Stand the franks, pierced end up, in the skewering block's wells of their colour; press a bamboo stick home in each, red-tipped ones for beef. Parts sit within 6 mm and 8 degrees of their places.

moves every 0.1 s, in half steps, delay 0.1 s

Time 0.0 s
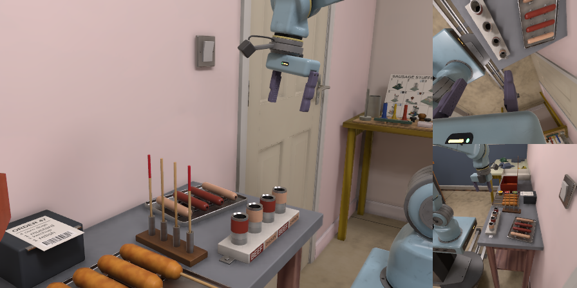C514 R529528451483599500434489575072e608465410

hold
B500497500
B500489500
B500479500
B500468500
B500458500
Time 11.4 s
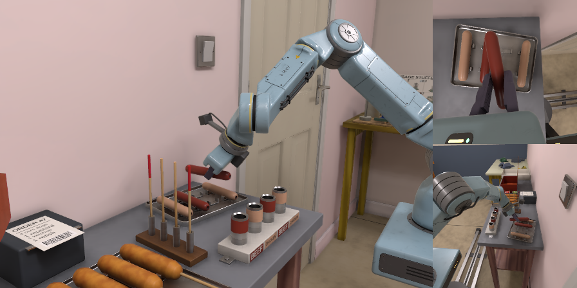C514 R499572472455579542533470590021e575498502

R513466434553422467500e493500472
R514468429556420464500e492504468
R514470429557424463500e488506463
R514472426560426463500e485508460
R516474425562426465500e484510456
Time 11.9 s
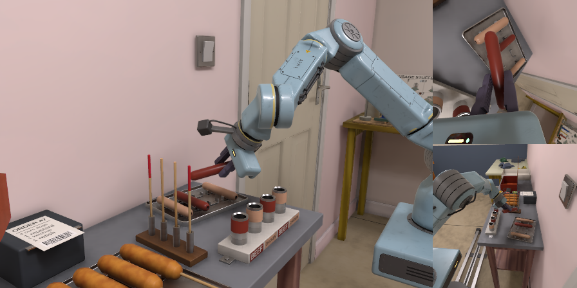C514 R502563454448572545456432558021e572499493

R516478425563426463500e484514456
R514478426565428462500e483516454
R514482429565430462500e481520456
R513486434565434462500e482522460
R511488439565436462500e484524462
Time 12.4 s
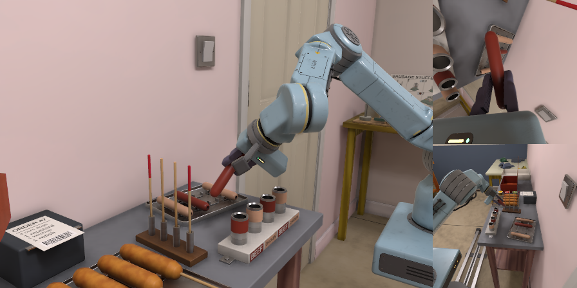C514 R507558434439564547421445473021e567503481

R510492443560440466500e485524466
R510494450555444470500e484524472
R508500460546454477500e485522479
R506504469536466483500e487518482
R502512483519482489500
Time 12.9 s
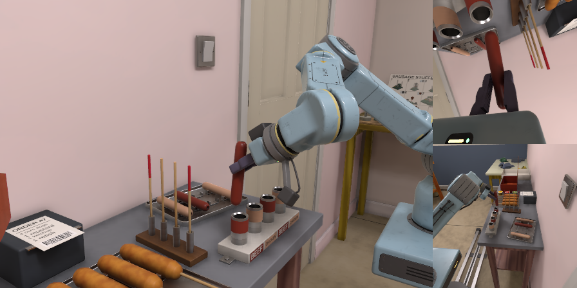C514 R509556421433558545441494420021e563509474

R501514494
R501512502
R501506502
hold
R500500500500500500500
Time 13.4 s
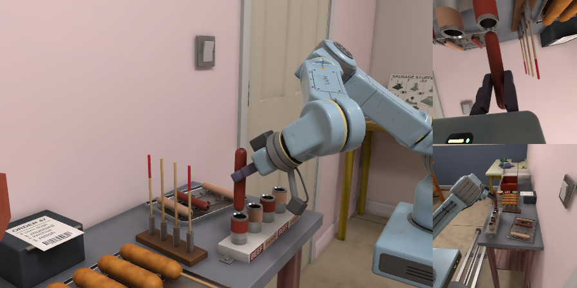C514 R510559419432558545445500417021e563511474

R500500500
hold
R500502500
R500506500
R500512500
R500520500
R502526499
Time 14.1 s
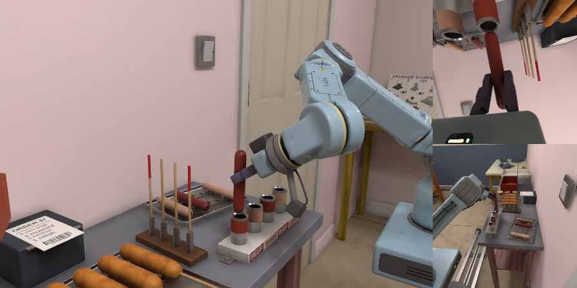C514 R510561419432558545445500417021e562512473

R500538500e486524499
R500548500
R498548501
R498534501
R498522501
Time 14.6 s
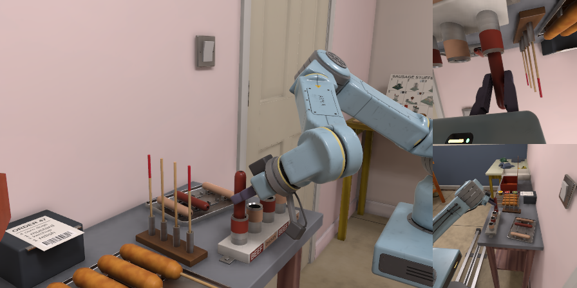C514 R510571419432558545445500417021e559517472

R498512501500500500510
R498506501
R498502501
hold
hold
